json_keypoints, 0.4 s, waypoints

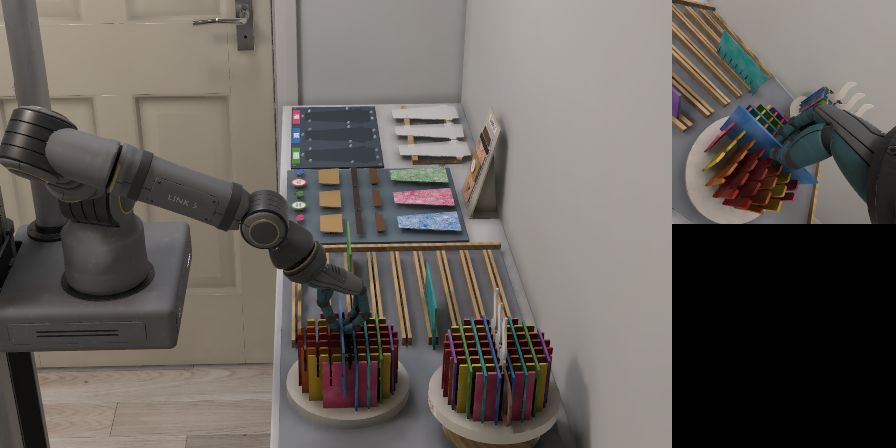R 433 -202 928, 0 3 -100, 100 3 0, 3, tips 13 31 104, 19 46 104, 4 46 103. Base. Camera 390 -1490 1811, 2 87 -49, 100 -3 0
{"arm": {"points": [433.3, -204.8, 1047.6, 421.1, -202.0, 927.7, 444.3, -201.2, 927.6], "thumb": [13.3, 30.5, 103.8], "index": [18.8, 46.4, 103.9], "middle": [4.2, 46.4, 103.0]}, "base": [0.0, 0.0, 0.000]}

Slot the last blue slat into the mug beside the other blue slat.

{"arm": {"points": [433.6, -204.3, 1067.6, 417.9, -204.3, 947.7, 448.2, -204.1, 947.6], "thumb": [13.2, 27.9, 104.0], "index": [18.0, 50.2, 105.2], "middle": [4.2, 50.3, 104.2]}}
